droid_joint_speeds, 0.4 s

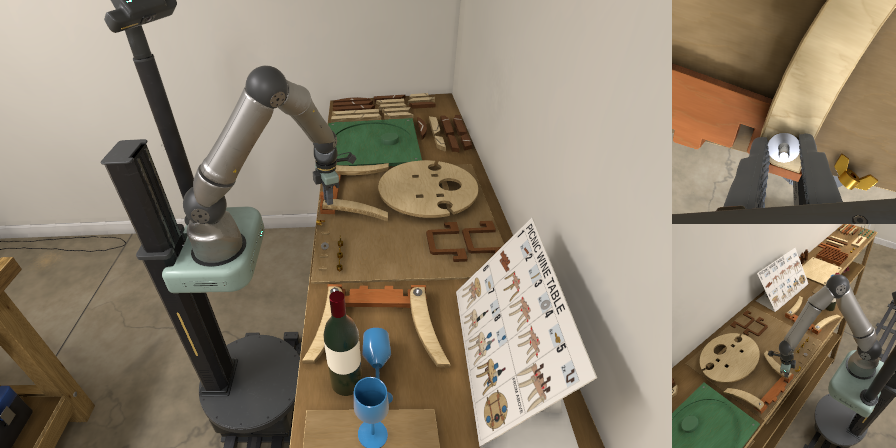R joints -2 32 44 123 -33 39 -134, 355 262 60, -4 1 -100, 38 -93 -2, 23. Torso joints 540. Base. Camera 501 -976 929, -8 78 -62, 100 4 -8

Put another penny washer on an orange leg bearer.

[0.00, 0.00, 0.00, 0.00, 0.00, 0.00, 0.00, 0.68, 0.000, 0.000, 0.000, 0.000]
